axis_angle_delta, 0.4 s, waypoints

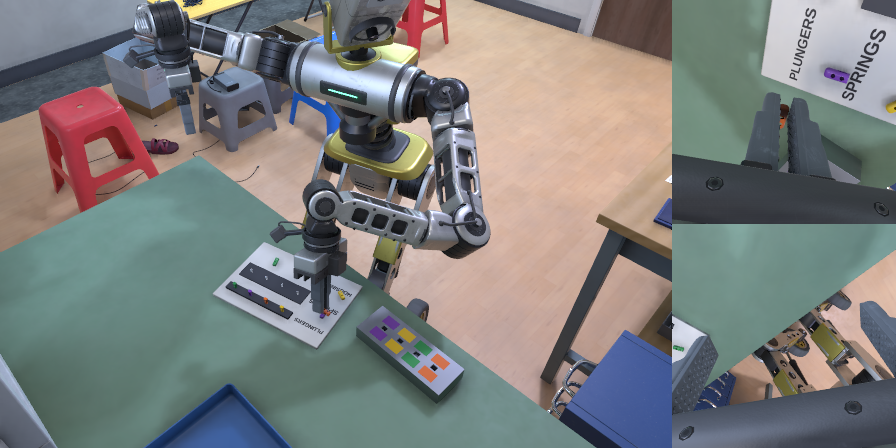R 326 -271 257, 0 0 -100, -68 -74 0, 110. L 513 174 77, 31 15 -94, -95 6 -31, 8. Base. Camera 1056 518 879, -64 -36 -68, -49 87 -1

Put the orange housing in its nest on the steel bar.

left position: -0.4 5.4 1.7; rotation: -0.55 -0.59 0.58 25.8; gripper: 0.7
base: 0.0 0.0 0.0
